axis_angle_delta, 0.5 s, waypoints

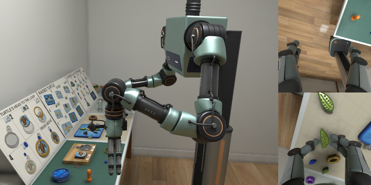R 342 -400 21, 0 0 -100, 94 33 0, 30, tips 0 -24 145, 12 23 146, -12 23 146. L 409 344 187, 0 0 -100, 0 -100 0, 126, tips 0 75 145, 12 -74 147, -12 -74 147. Base. Camera 445 1086 615, -15 -96 -26, -99 14 4

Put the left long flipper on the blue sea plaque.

right position: 0.0 0.0 -0.2; rotation: -0.39 -0.90 -0.21 0.1; gripper: 2.1; thumb: 0.0 0.4 0.0; index: 0.0 -0.5 0.0; middle: 0.0 -0.5 0.0
left position: 0.0 0.0 0.0; rotation: 1.00 -0.03 0.00 0.1
base: 0.0 0.0 0.0
